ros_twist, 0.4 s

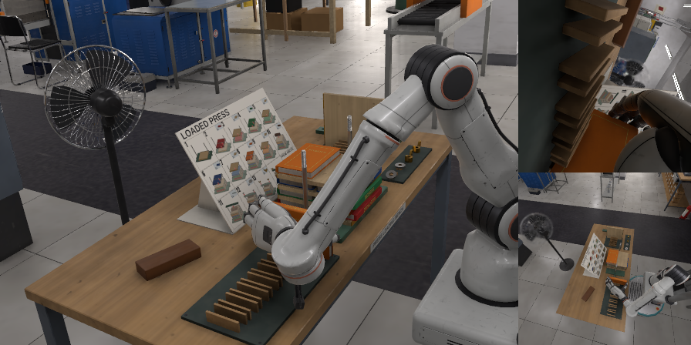R 489 125 77, 4 -95 -30, 100 5 0, 136, tips 25 -29 168, 31 162 169, 6 162 169, -17 162 165, -40 153 142. Base. Camera -136 1120 762, 53 -74 -41, -83 -56 -8

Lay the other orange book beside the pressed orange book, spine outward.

twist: {linear: {x: -0.004, y: -0.005, z: 0.148}, angular: {x: 0.26, y: -0.26, z: -0.23}}
gripper: {position: 0.136}
thumb: {thumb_x: -0.006, thumb_y: 0.000, thumb_z: -0.002}
index: {index_x: 0.000, index_y: 0.000, index_z: 0.000}
middle: {middle_x: 0.000, middle_y: 0.000, middle_z: 0.000}
ring: {ring_x: 0.000, ring_y: 0.000, ring_z: 0.000}
little: {little_x: 0.000, little_y: 0.000, little_z: 0.000}
cmd_vel: {linear: {x: 0.000, y: 0.000}, angular: {z: 0.000}}
